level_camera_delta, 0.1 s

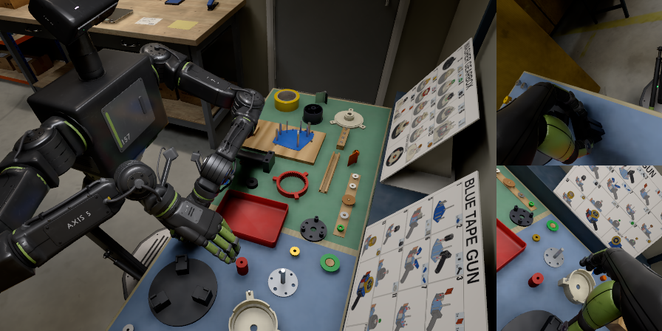R -127 605 383, -1 100 0, 97 1 -24, 96, tips 15 -12 123, 21 106 124, 4 106 125, -13 107 122, -28 104 102. L -214 753 518, 0 100 0, 87 0 49, 29, tips 15 -23 124, 24 -67 125, 6 -68 125, -10 -40 66, -21 -39 60. Base. Camera 799, -5 70 71, 100 7 0

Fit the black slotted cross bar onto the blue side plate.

R500500500t500500500i500500500m500500500r500500500l500500500 L500500500500500500483t501478494i498511497m500508497r500500498l500500498 B500500500
